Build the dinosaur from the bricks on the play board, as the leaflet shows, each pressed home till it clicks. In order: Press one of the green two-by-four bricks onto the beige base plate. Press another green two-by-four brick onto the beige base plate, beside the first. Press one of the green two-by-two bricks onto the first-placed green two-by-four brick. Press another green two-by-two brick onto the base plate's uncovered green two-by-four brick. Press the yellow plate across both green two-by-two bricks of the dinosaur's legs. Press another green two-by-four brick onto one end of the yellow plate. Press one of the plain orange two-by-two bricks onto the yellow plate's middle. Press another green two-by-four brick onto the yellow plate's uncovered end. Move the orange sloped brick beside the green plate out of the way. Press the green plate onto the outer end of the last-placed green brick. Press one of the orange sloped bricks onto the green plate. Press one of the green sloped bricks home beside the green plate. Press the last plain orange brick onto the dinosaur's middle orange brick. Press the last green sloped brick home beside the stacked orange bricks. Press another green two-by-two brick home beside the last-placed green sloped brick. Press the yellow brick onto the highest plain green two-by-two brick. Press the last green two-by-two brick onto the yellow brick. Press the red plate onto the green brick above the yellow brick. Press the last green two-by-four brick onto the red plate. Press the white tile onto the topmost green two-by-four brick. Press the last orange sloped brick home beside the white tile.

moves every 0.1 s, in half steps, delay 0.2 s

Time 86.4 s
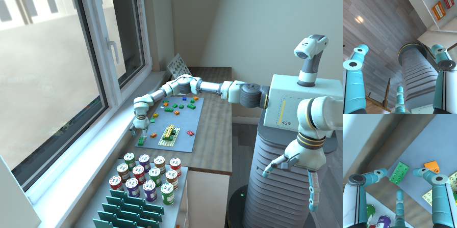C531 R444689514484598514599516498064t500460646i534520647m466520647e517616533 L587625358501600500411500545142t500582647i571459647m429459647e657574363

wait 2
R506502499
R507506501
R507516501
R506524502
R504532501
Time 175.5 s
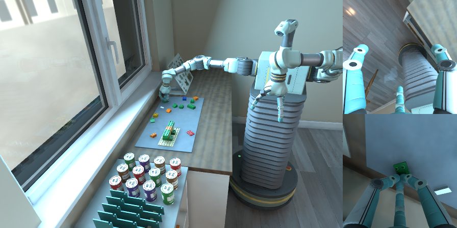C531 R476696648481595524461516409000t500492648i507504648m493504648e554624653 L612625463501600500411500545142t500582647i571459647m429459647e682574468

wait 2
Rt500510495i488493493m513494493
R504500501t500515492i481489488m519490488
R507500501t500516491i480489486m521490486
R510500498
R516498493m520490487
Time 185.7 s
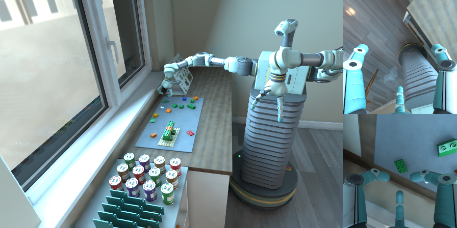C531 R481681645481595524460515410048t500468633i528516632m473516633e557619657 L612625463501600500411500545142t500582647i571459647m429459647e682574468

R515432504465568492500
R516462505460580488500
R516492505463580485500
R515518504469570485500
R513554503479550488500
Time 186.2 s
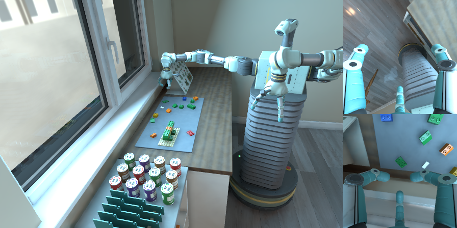C531 R483667645492599511431502428048t500468633i528516632m473516633e557614656 L612625462501600500411500545142t500582647i571459647m429459647e682574467

R509588502488530493500e490548490
R506616502e496562492
R504626501e493568489
R503610500
R503582500
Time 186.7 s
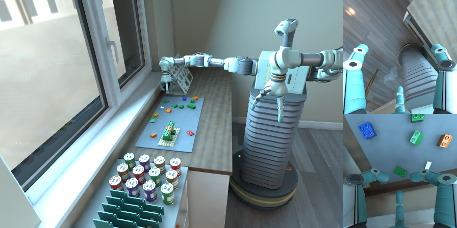C531 R485680645500600500414501449048t500468633i528516632m473516633e555620654 L612625463501600500411500545142t500582647i571459647m429459647e682574467

R503548500
hold
hold
hold
hold
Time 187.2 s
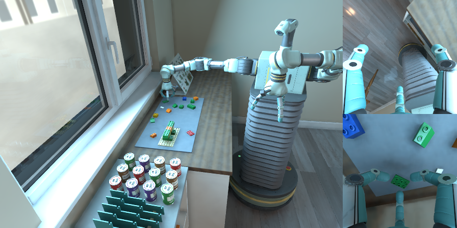C531 R485693645500600500414500449048t500468633i528516632m473516633e555627653 L612625463501600500411500545142t500582647i571459647m429459647e682574467

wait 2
Rt500498502i502501503m498501502
Rt500491507i511507510m489507509
Rt500475514i526515515m473516515
Rt500457511i534520511m465520511
Ri530517504m470517504
Rt500481500
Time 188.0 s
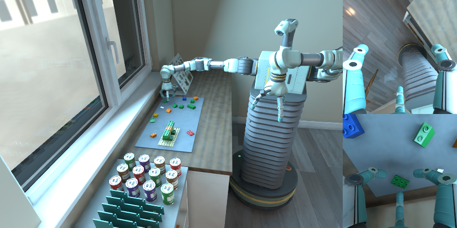C531 R485694645500600500414500449075t500457642i540523643m460523643e555628653 L612625463501600500411500545142t500582647i571459647m429459647e682574467

Rt500491499i508505499m492505499
Rt500495499
Rt500496499
hold
Rt500513500i492495500m508496500
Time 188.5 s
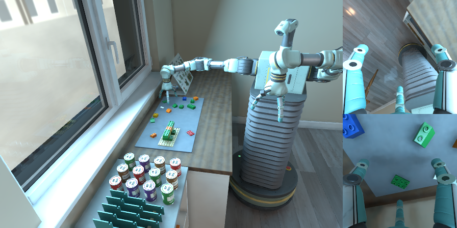C531 R485694645500600500414500449142t500419647i571541647m429541647e555628653 L612625463501600500411500545142t500582647i571459647m429459647e682574467

Rt500513500i489494500m511494500
Rt500511499m509495499
Rt500506500i492495499m508495499
Rt500506500i492495499m509494499
Rt500505500i491495499m510494500
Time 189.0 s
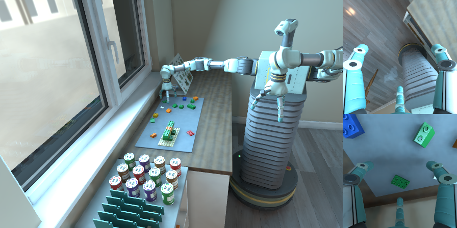C531 R485694645500600500414500449124t500430647i561536647m439536647e555628653 L612625463501600500411500545142t500582647i571459647m429459647e682574467

Rt500506500i490494500m511494500
Rt500506500i489494500m511494500
Rt500507500i489494500m511494500
Rt500508500i490494500m511494500
Rt500508500i490494500m510494500
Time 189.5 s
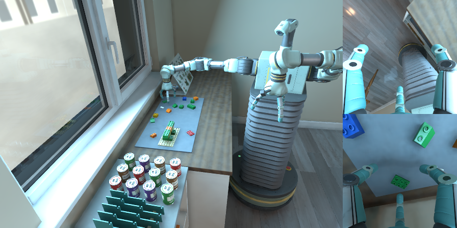C531 R485694645500600500414500449096t500440647i547527647m454527646e555628653 L612625463501600500411500545142t500582647i571459647m429459647e682574467

Rt500509500i490494500m510494500
Rt500509500i490494500m509494500
Rt500512500i496497500m504497500
Rt500512500i496497500m504498500
Rt500512500i497498500
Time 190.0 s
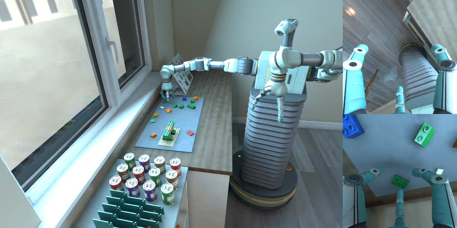C531 R485694645500600500414500449063t500453647i532518647m469518646e555628653 L612625463501600500411500545142t500582647i571459647m429459647e682574467

Rt500502499i494497499m506497499
Rt500503500i499499500m501499500
Rt500504499i496498499m504498499
Rt500510498i491495497m509495497
Rt500501500i499500500m501500500
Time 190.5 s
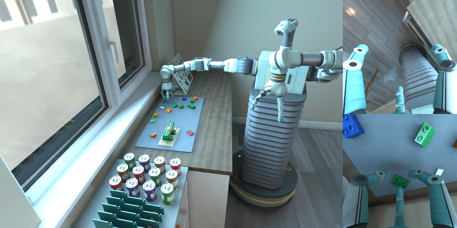C531 R485694645500600500414500449046t500465646i526515646m475515646e555628653 L612625463501600500411500545142t500582647i571459647m429459647e682574467

Ri504503501m495502501
hold
Rm496502501
hold
hold
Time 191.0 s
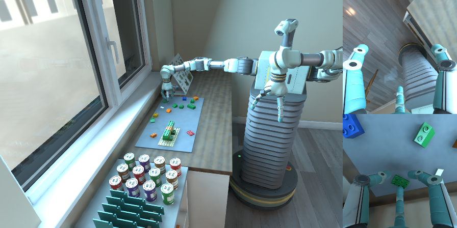C531 R485694645500600500414500449044t500469646i525515646m475514646e555628653 L612625463501600500411500545142t500582647i571459647m429459647e682574467

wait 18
R504486501
R504468501
R504434501
R503392500
R502362501502498501500
R500346500503492503500e493434499
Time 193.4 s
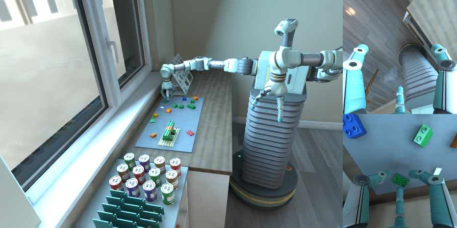C531 R485690645500600500414500449046t500469646i527516646m473515646e555626654 L612625463501600500411500545142t500582647i571459647m429459647e682574467

R494364498509476505500
R487398497518456510500
R480440499528436513500
R474476500537420515500
R473516501540418514500
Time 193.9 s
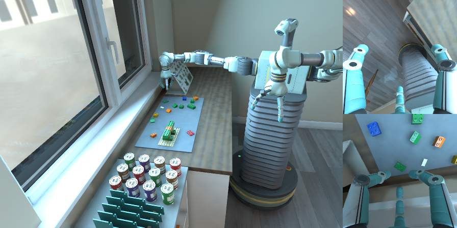C531 R484666645498600504419500442046t500469646i527516646m473515646e555615654 L612625462501600500411500545142t500582647i571459647m429459647e682574467

R477558502538426510500
R483594502529444506500e499534502
R490620500517466504500e494548495 Le495504503
R496620499509482502500e494550492
R500600500
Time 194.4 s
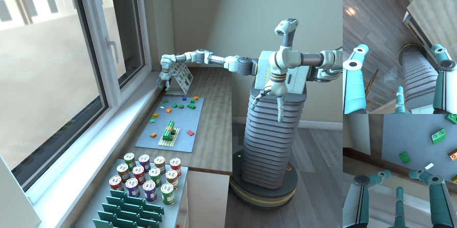C531 R479670646484596522454513412046t500469646i527516646m473515646e556613655 L612625463501600500411500545142t500582647i571459647m429459647e682574467

R503568500
hold
R504514501
hold
hold
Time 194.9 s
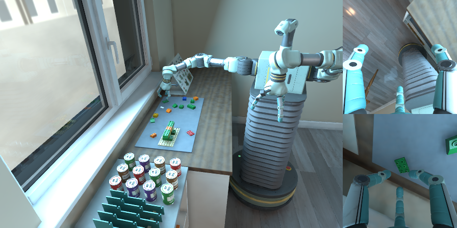C531 R477687646481595525461516409046t500469646i527516646m473515646e555620654 L612625463501600500411500545142t500582647i571459647m429459647e682574467

hold
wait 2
R502498501t500504500i497498500m504498500
R502500501
R500504503t500504500i497498500m504498500
R499508504t500504500i497498500m504498500
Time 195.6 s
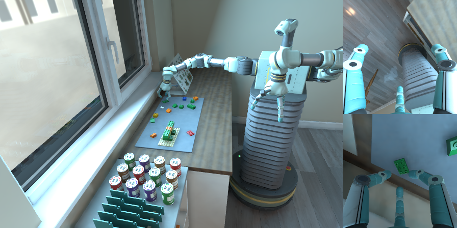C531 R478689646481595525461516409042t500471646i525515646m475514647e555621654 L612625463501600500411500545142t500582647i571459647m429459647e682574467

R499512507t500504500i497498500m504498500
R499514507t500504500i497498500m504498500
R498514509t500504500i497498500m504498500
R496514507t500504500i497498500m504498500
R496512507t500504500i497498500m504497500
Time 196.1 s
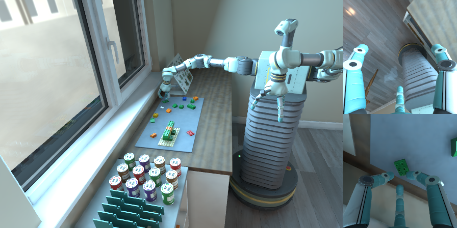C531 R477691647481595525461516409030t500477646i521512646m481511647e555621654 L612625463501600500411500545142t500582647i571459647m429459647e682574467

R498512506t500504500i496498500m504497500
R499510507t500504500i496498500m504497500
R499508504t500504500i496498500m504498500
R500508503t500504500i496498500m505498500
R502510501t500504500i496498500m505498500
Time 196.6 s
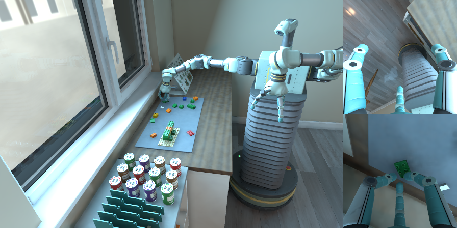C531 R476694648481595525461516409018t500484646i516509646m486508647e554622653 L612625463501600500411500545142t500582647i571459647m429459647e682574467

R504512501t500504500i496498500m505497500
R504512501t500504500i496497500m505497500
Rt500504500i496497500m505497499
R502504501t500504501i497498501m504497500
Rt500504500i497498501
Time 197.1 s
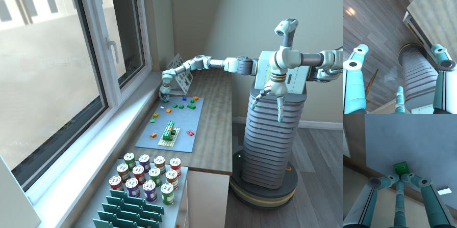C531 R476697648481595525461516409003t500490646i509505646m493504647e553623653 L612625462501600500411500545142t500582647i571459647m429459647e682574467

R503502503t500505499i496498500
Rt500504498i497499499m504498498
Rt500506497i495498497m507497496
hold
Ri495498497
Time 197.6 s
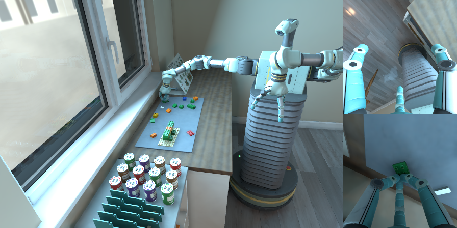C531 R476697648481595525461516409000t500492648i507504647m494503648e553623652 L612625462501600500411500545142t500582647i571459647m429459647e682574467

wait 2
Rm506497497
R506500502
R507498501t500505498
R510498498m506498497
R515498494
R522498489
R527498483t500504498
R527498483
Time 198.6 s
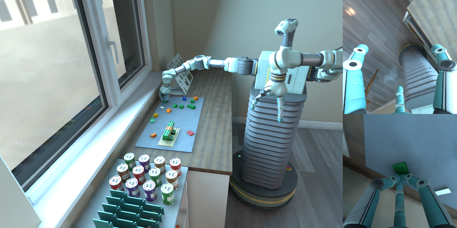C531 R476697648481595525461516409000t500492647i507504647m494503647e554623653 L612625463501600500411500545142t500582647i571459647m429459647e682574467

R524500483t500504497
R519500490
Rm506497497
Ri496497498
R506496499t500504498
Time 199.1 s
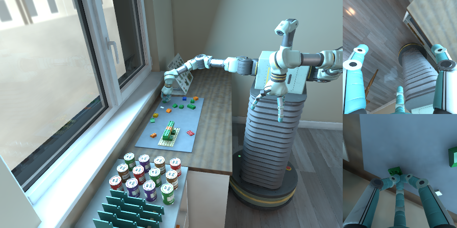C531 R480697645481595525461516409000t500492647i507504646m494504647e556623655 L612625462501600500411500545142t500582647i571459647m429459647e682574467

Rm505497497
hold
R503496500
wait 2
R503490500
R503484500e497504497
R503474500
R502466501
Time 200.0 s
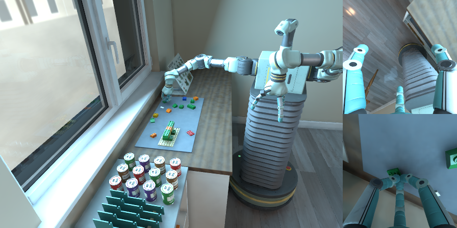C531 R481697645481595525461516409000t500492647i507504647m494504647e556623655 L612625463501600500411500545142t500582647i571459647m429459647e682574467

R503462500
R503460503t500503498
R504462501
R502464501m505498497
R502474501t500504498m505498497
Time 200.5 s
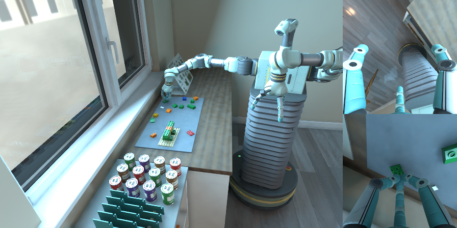C531 R481692644481595524461516409000t500492647i507504647m494503647e557621656 L612625463501600500411500545142t500582647i571459647m429459647e682574467

R502482501
hold
hold
hold
hold
